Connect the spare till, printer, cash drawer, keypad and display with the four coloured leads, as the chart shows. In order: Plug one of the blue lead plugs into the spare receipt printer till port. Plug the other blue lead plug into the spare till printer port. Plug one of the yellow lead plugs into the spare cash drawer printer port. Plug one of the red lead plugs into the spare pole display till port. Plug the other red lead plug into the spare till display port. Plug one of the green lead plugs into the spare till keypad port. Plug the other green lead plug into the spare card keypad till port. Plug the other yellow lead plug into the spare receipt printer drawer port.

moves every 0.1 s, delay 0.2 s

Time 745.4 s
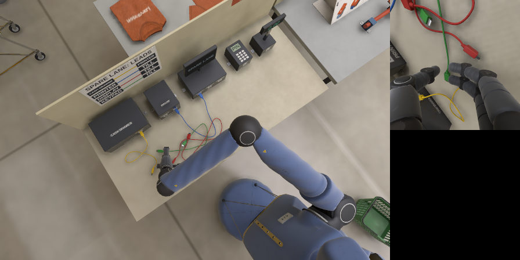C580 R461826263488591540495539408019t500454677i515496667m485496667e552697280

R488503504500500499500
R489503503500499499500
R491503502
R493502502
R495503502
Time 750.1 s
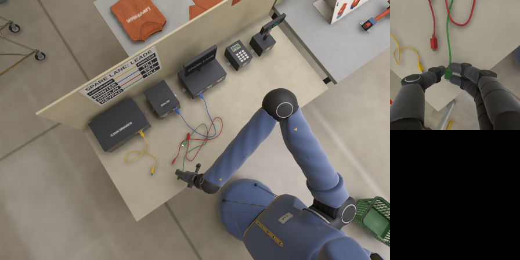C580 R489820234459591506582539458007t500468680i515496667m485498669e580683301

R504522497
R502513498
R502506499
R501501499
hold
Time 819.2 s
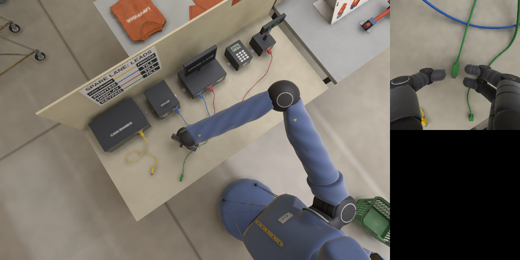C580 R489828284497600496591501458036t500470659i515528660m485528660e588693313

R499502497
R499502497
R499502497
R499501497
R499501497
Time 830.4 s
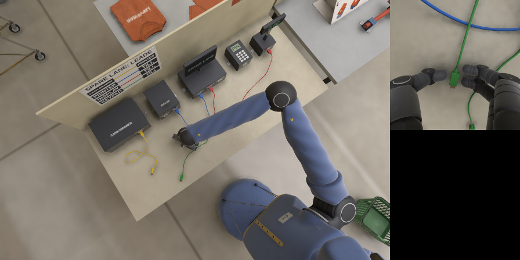C580 R490835286497600495591501458027t500474658i515524660m485524660e587696313

R501497499496500502500
R501497499494500504500
R501498500496500503500
hold
R499498498
hold
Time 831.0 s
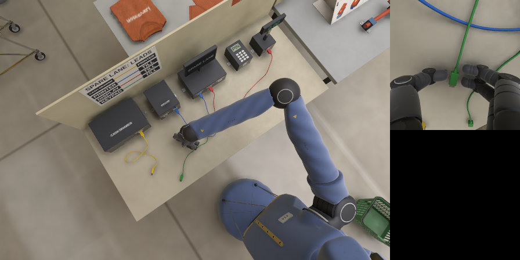C580 R490834286493599490591502458027t500475658i515524660m485524660e592698317

Rt500505500i500495500m500495500
hold
Ri500495500m500495500
Rt500503500i500495500m500495500
Ri500495500m500495500
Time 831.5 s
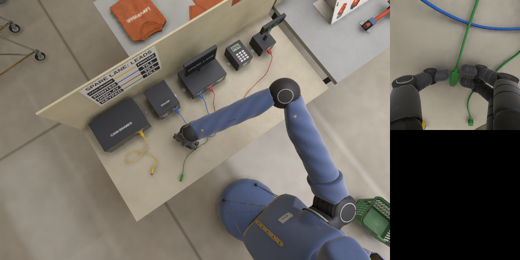C580 R490834286493599490591502458020t500478658i515521660m485521660e592698317

Rt500503500i500495500m500495500
Rt500504500i500495500m500495500
Rt500499500i500495500m500501500
Ri500495500
Rt500501499i500499499m500498499
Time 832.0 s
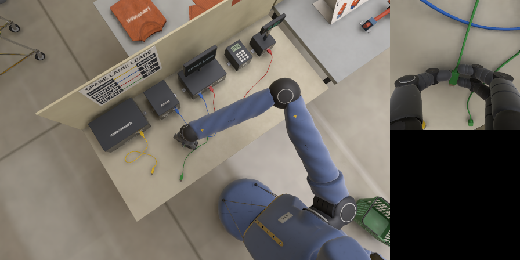C580 R490834286493599490591502458011t500481659i515514660m485515661e592698317

Rt500509496i500496497m500492497
Rt500515492i500491494m500488494
Rt500517490i500488493m500485492
Ri500487493
hold
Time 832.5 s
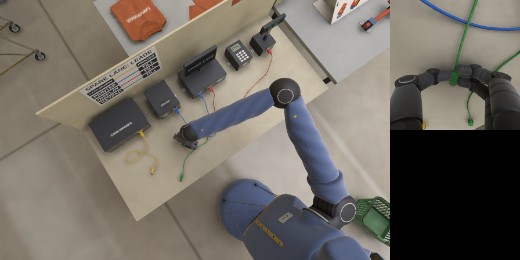C580 R490834286493599490591502458008t500482658i515512660m485515660e592698317

hold
Rt500516490
hold
hold
hold
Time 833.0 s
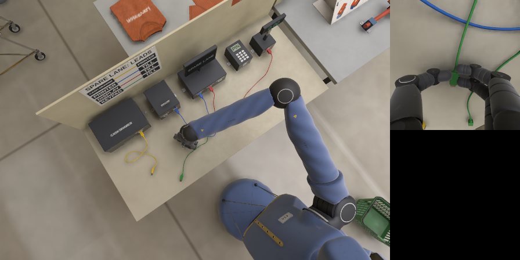C580 R490834286493599490591502458007t500483658i515511660m485515660e592698317

hold
hold
hold
hold
hold
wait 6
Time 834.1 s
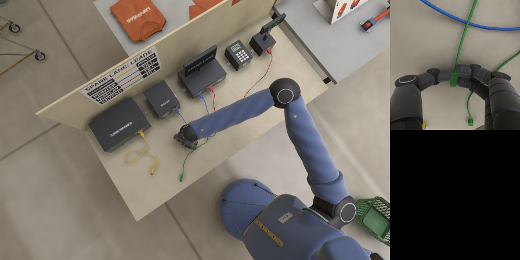C580 R490834286493599490591502458008t500483658i515511660m485515660e592698317

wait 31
Rt500514492i500489494m500487494
Rt500511494i500492495m500489495
Rt500509496i500493497m500491497
R500499498502500499500t500507497i500495497m500492497
R500499498504500498500t500506497m500493497
R499500498504500497500t500506497i500496497m500494497
R499501498503500498500i500496498m500494498
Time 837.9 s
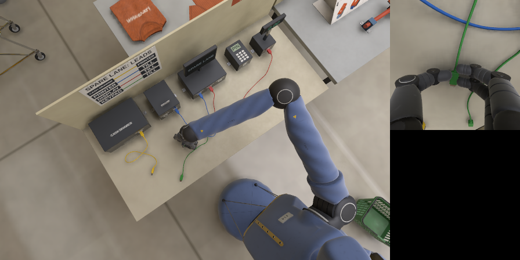C580 R490834286494599491591502458008t500482659i515511660m485515661e591698317

R500501499502500499500t500505498
Ri500497499m500495498
R501502499
hold
Rt500504498
hold
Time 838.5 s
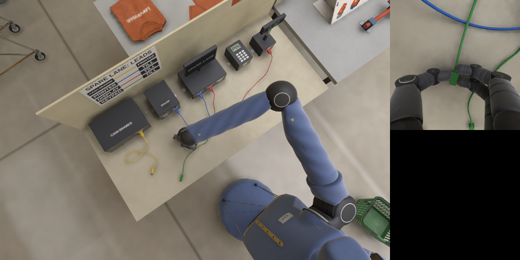C580 R490834286497600495591501458008t500482659i515512660m485515661e587696314

hold
hold
R500502499t500506497i500496498m500494497
Rt500511494i500492496m500490495
Rt500516491i500488493m500486493
Rt500517490i500487493m500485492
hold
Rt500517490
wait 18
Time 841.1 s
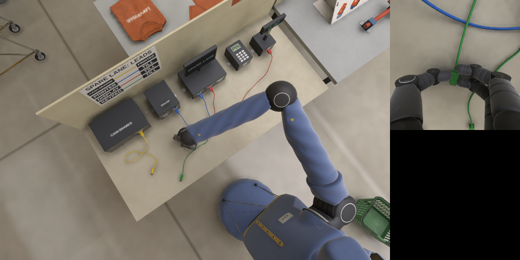C580 R490834286497600495591501458008t500483658i515511660m485515660e587696314

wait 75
R502493500
R504483502
R506472504
R508467505500502500500
R510464507501508501500e518482502
R511465509501514501500e522484505
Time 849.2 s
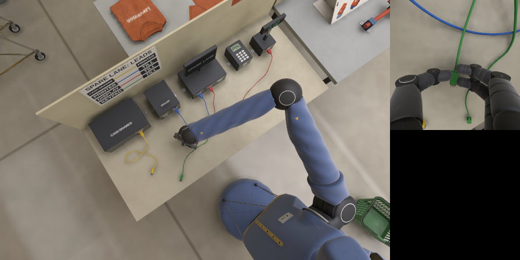C580 R492826287496600495591501458008t500483658i515511660m485515660e591693314

R513464512500520502500e527487508
R515465514500524503500
R518465516499527503500
R521465518497528502500
R526464522495527503500
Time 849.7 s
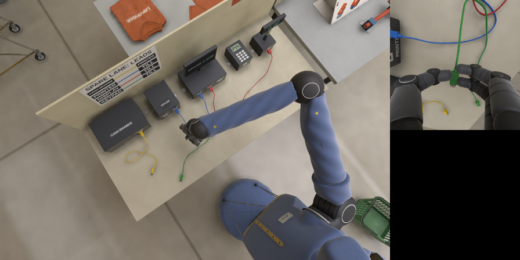C580 R500805295490599498567506426008t500483658i515511660m485515660e610683319

R531465524493526503500e555500519
R537466528490526503500e563504519
R541470531489525504500e569511520
R543480534489526504500e572519520
R544488536491526504500e569523516
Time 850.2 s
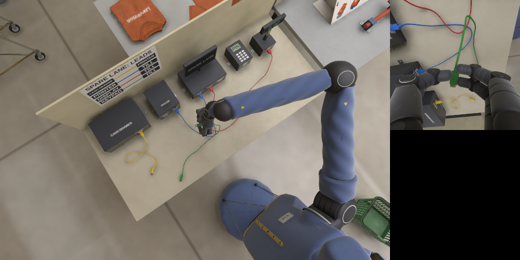C580 R516789308482598492527497404008t500483658i515511660m485515660e635682327

R542500538493527503500e564527513
R539509538495527502500e555528510
R536518539497527500500e544525507
R533524539499526499500e533522505
R530529539500525496500e520518504
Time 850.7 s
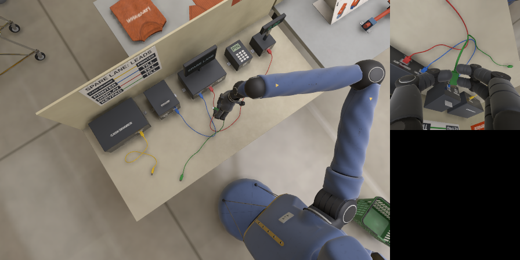C580 R538788329470595491478484404008t500483658i515511660m485515660e671694334

R526531540500523493500e506514504
R522533541499521491500e492512505
R518534543498519489500e479510506
R511536544497515487500e465507506
R504535543497511487500
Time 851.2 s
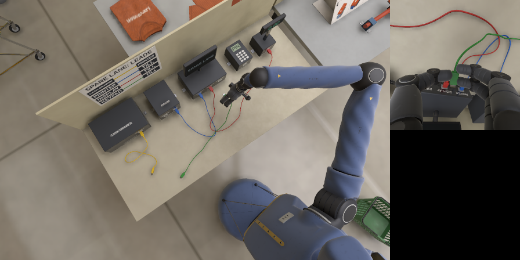C580 R554805351478598500437486423008t500483658i515511660m485515660e680703336

R498530536497506490500
R495522527498503493500
R495514518499501495500
R495508511500500497500
R496504506501500498500
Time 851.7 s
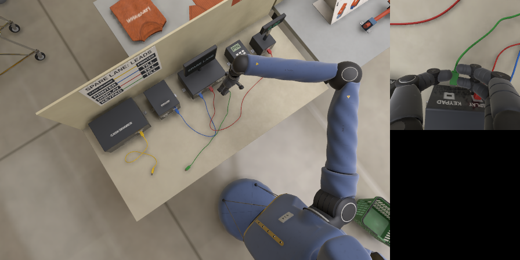C580 R556822371496600494425493435008t500483658i515511660m485515660e661707339

R498503503
hold
hold
hold
R500498499
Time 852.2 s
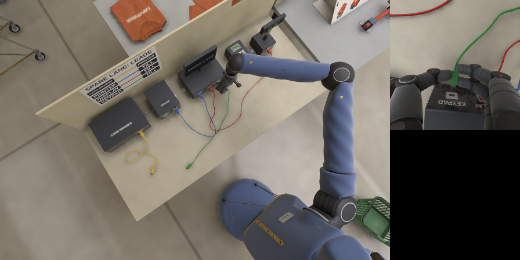C580 R555825374498600494425495434008t500483658i515511660m485515660e654708339

R498499501
R496499502
R496499502501501499500
R496499502
R497499502
R497498502501500499500
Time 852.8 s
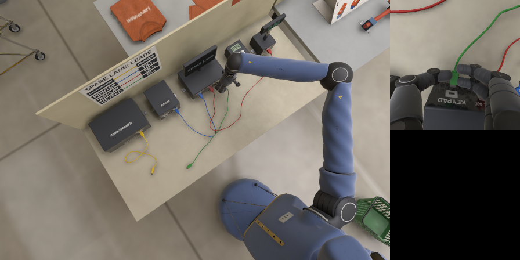C580 R553825375499600495424496435008t500483658i515511660m485515660e652709339

R497498502
R496499502e490499499
R497499502501501500500e492499499
R498498502502501500500e493502500
R498498502
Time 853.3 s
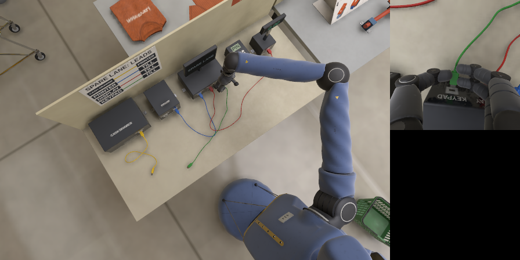C580 R552825377500600496424497435008t500483658i515511660m485515660e648708339

R498498502
R498498501
R498498501
R497498502
R497499502
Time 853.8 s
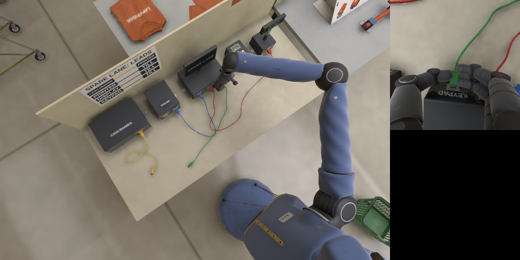C580 R551825379500600497423498436008t500483658i515511660m485515660e647708339

R500498499
R501498498
hold
hold
hold
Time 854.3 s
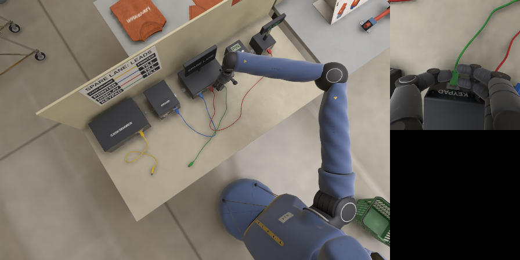C580 R550825380500600497424498436008t500483658i515511661m485515660e647708339

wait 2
R501499496
hold
R501499497498500500500
R499499498496500500500
R498500500
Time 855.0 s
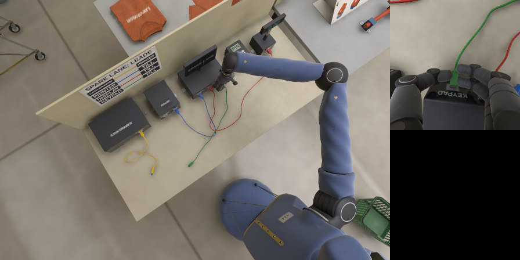C580 R551825379500600498423499436008t500483659i515511661m485515660e647708339

R498499501
R500498498
hold
hold
R500498499
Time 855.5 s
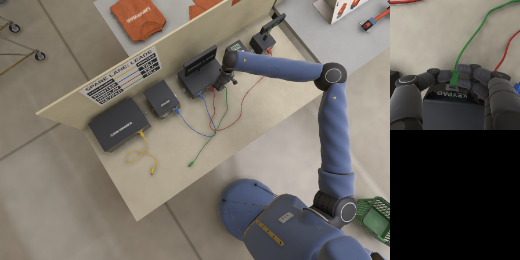C580 R550825379500600494423496436008t500483659i515511661m485515660e646709339

hold
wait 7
R501498498
R501499497
R501498497501500501500
R501497499503501502500
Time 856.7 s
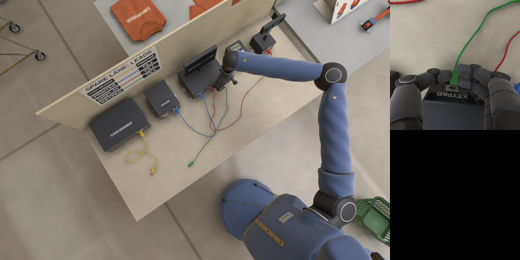C580 R550825378500600494423496436007t500483659i515511661m485515660e646709339

R500496500
R499497500502500500500
R498498501
R498499501
R499498502
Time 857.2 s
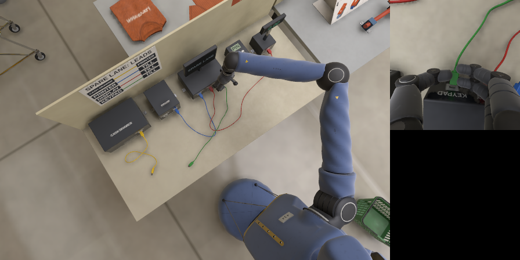C580 R550825379499600497423498436007t500483659i515511661m485515660e648708339

R498498502
hold
R500498499
hold
hold
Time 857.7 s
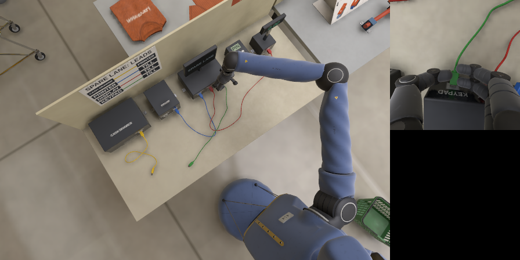C580 R550825379499600498423498436007t500483659i515511661m485515660e648709339

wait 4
R498499500
R497499502
R496499503
R495499505
R495499505
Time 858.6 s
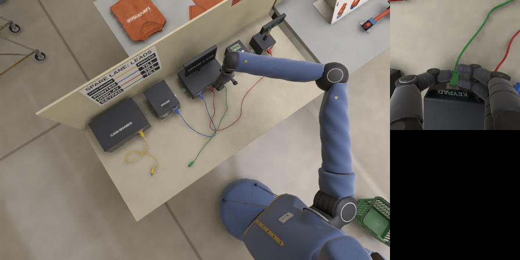C580 R550825380499600498423498436007t500483659i515511661m485515660e648709339

R495499505
R496499504
R500498499
R500499498
hold
